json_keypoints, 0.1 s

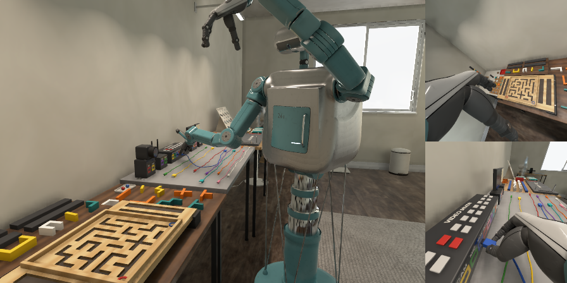R 251 -755 48, 35 -49 -80, -84 -54 -4, 3, tips 18 35 124, 15 61 125, 7 45 63. L 558 100 574, 0 0 -100, -100 0 0, 96, tips 15 12 123, 21 -106 124, 4 -106 125. Base. Camera 1066 794 436, -55 -81 -18, -83 56 0
{"right": {"points": [208.0, -696.0, 143.8, 260.3, -748.2, 48.5, 240.8, -760.9, 47.6], "thumb": [17.5, 34.5, 123.7], "index": [15.5, 61.0, 125.1], "middle": [6.6, 44.6, 62.8]}, "left": {"points": [558.5, 99.9, 694.0, 500.3, 99.7, 574.1, 616.3, 99.7, 573.9], "thumb": [15.2, 12.0, 123.1], "index": [21.2, -105.7, 124.2], "middle": [4.1, -106.2, 125.3]}, "base": [0.0, 0.0, 0.000]}

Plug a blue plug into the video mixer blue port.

{"right": {"points": [205.8, -692.8, 143.1, 257.0, -745.8, 47.9, 240.3, -756.8, 47.1], "thumb": [23.3, 79.1, 96.4], "index": [25.5, 16.8, 96.0], "middle": [6.5, 44.7, 62.8]}, "left": {"points": [559.0, 99.1, 693.8, 500.8, 99.0, 573.9, 616.8, 99.0, 573.7]}}
